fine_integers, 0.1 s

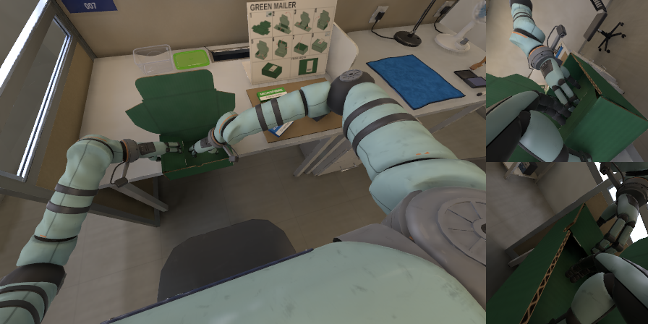R 472 6 14, 21 -1 -98, 16 99 2, 68, tips 9 -1 104, 16 79 105, 4 80 105. L 476 122 52, 26 -21 -94, -12 96 -24, 54, tips 13 -6 104, 18 -74 105, 4 -71 105. Base. Head -16 53. Camera 148 -20 552, 42 -17 -89, -28 -96 5
47171,567,1401,2369,29204,50,6832,942,-135,10409,1633,7929,10488,361,7985,10538,47571,12209,5174,-2216,28665,-3345,5356,1286,-625,10449,1787,-7423,10546,362,-7060,10497,0,0,0,-2841,9318

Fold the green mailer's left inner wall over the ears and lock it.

47254,398,570,2367,29216,45,6860,1245,-130,10444,1760,7920,10519,362,8007,10538,48312,12320,4046,-1610,29089,-1623,4617,1286,-1223,10450,1787,-6917,10544,363,-6965,10498,4,10,-1,-2838,9312
